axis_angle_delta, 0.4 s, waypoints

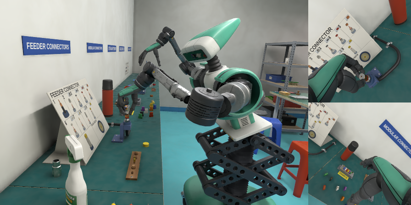R 465 -305 988, 0 1 -100, 100 0 0, 96, tips 15 -12 123, 21 106 124, 4 106 125, -13 107 122, -28 104 102. L 576 111 800, 3 2 -100, -97 26 -3, 10, tips 15 -32 124, 25 -58 125, 6 -56 126, -10 -43 56, -22 -42 51. Camera 519 1041 1075, -7 -97 -24, -100 6 5

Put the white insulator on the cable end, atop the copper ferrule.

right position: 0.0 0.0 0.0
left position: 0.0 0.0 -0.7; gripper: 0.0; thumb: 0.2 -0.8 -0.2; index: -0.2 0.5 -0.1; middle: 0.0 0.3 -0.2; ring: 0.0 0.0 0.0; little: 0.1 0.0 0.0
